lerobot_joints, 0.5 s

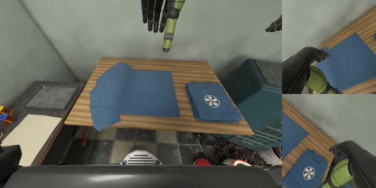R joints 151 74 -105 93 97 -98 19, 400 -432 489, 0 0 -100, 100 0 0, 96, tips 15 -11 123, 21 104 125, 4 105 125, -13 105 122, -28 104 103. L joints 141 9 -86 92 -75 96 -96, 358 -57 502, 0 0 -100, -100 0 0, 96, tips 15 11 123, 21 -104 125, 4 -105 125, -12 -106 122, -28 -104 103. Torso joints 433. Base. Head 0 52. Camera 97 -4 596, 62 0 -78, 0 -100 0
{"right_j1.pos": 151.0, "right_j2.pos": 73.9, "right_j3.pos": -104.8, "right_j4.pos": 93.2, "right_j5.pos": 97.0, "right_j6.pos": -98.0, "right_j7.pos": 18.9, "right_grip.pos": 100, "right_thumb_x.pos": 15.0, "right_thumb_y.pos": -11.0, "right_thumb_z.pos": 123.4, "right_index_x.pos": 21.1, "right_index_y.pos": 104.3, "right_index_z.pos": 124.7, "right_middle_x.pos": 4.0, "right_middle_y.pos": 105.1, "right_middle_z.pos": 125.3, "right_ring_x.pos": -12.5, "right_ring_y.pos": 105.3, "right_ring_z.pos": 121.7, "right_little_x.pos": -28.1, "right_little_y.pos": 103.6, "right_little_z.pos": 102.7, "left_j1.pos": 141.5, "left_j2.pos": 8.9, "left_j3.pos": -85.6, "left_j4.pos": 91.9, "left_j5.pos": -75.4, "left_j6.pos": 96.0, "left_j7.pos": -95.5, "left_grip.pos": 100, "left_thumb_x.pos": 15.1, "left_thumb_y.pos": 11.0, "left_thumb_z.pos": 123.4, "left_index_x.pos": 21.0, "left_index_y.pos": -104.3, "left_index_z.pos": 124.7, "left_middle_x.pos": 4.0, "left_middle_y.pos": -105.1, "left_middle_z.pos": 125.3, "left_ring_x.pos": -12.5, "left_ring_y.pos": -105.5, "left_ring_z.pos": 121.6, "left_little_x.pos": -28.1, "left_little_y.pos": -103.6, "left_little_z.pos": 102.7, "t1.pos": 433.4, "forward.pos": 0.0, "left.pos": 0.0, "turn_left.pos": 0.0, "pan.pos": 0.1, "tilt.pos": 51.7}

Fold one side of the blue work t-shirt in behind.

{"right_j1.pos": 148.0, "right_j2.pos": 75.0, "right_j3.pos": -105.1, "right_j4.pos": 101.1, "right_j5.pos": 96.0, "right_j6.pos": -94.3, "right_j7.pos": 26.0, "right_grip.pos": 57, "right_thumb_x.pos": 15.1, "right_thumb_y.pos": 13.7, "right_thumb_z.pos": 124.3, "right_index_x.pos": 21.0, "right_index_y.pos": 79.8, "right_index_z.pos": 125.6, "right_middle_x.pos": 4.0, "right_middle_y.pos": 81.1, "right_middle_z.pos": 125.3, "right_ring_x.pos": -12.5, "right_ring_y.pos": 81.2, "right_ring_z.pos": 121.7, "right_little_x.pos": -27.0, "right_little_y.pos": 85.7, "right_little_z.pos": 109.2, "left_j1.pos": 137.8, "left_j2.pos": 17.2, "left_j3.pos": -87.3, "left_j4.pos": 100.8, "left_j5.pos": -78.6, "left_j6.pos": 93.6, "left_j7.pos": -96.1, "left_grip.pos": 58, "left_thumb_x.pos": 15.2, "left_thumb_y.pos": -12.5, "left_thumb_z.pos": 124.4, "left_index_x.pos": 21.0, "left_index_y.pos": -79.8, "left_index_z.pos": 125.6, "left_middle_x.pos": 4.1, "left_middle_y.pos": -81.0, "left_middle_z.pos": 125.3, "left_ring_x.pos": -12.5, "left_ring_y.pos": -81.4, "left_ring_z.pos": 121.6, "left_little_x.pos": -27.0, "left_little_y.pos": -85.7, "left_little_z.pos": 109.1, "t1.pos": 433.4, "forward.pos": 0.0, "left.pos": -0.1, "turn_left.pos": 0.0, "pan.pos": 0.0, "tilt.pos": 51.6}
